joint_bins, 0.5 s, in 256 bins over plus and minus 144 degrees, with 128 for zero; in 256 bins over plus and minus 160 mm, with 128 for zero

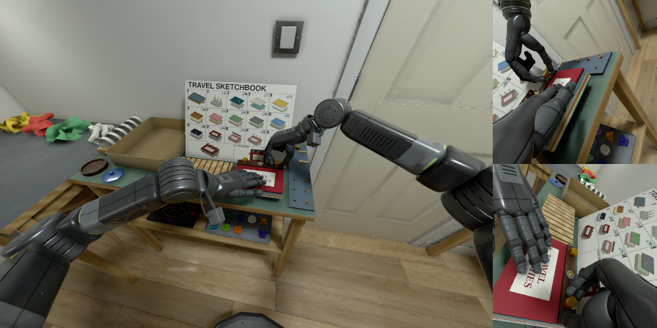R joints 97 33 -79 81 100 -62 -21, 589 -68 882, -1 4 -100, 40 92 3, 21, tips 15 29 125, 24 65 125, 6 65 125, -10 41 66, -21 39 59. L joints 66 41 -57 126 54 -72 26, 454 55 832, 9 -8 -99, -67 73 -12, 30, tips 56 -104 75, 27 -143 96, 4 -153 102, -18 -145 98, -40 -123 85. Torso joints 172. Base. Head 4 33. Camera 171 6 1258, 73 6 -68, 7 -100 -1

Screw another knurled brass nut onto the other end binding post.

126 123 133 118 134 117 107 58 128 128 128 128 128 128 128 128 128 128 128 128 128 128 128 128 128 128 128 128 128 128 39 128 128 128 128 128 128 128 128 128 128 128 128 128 128 128 128 128 128 128 128 128
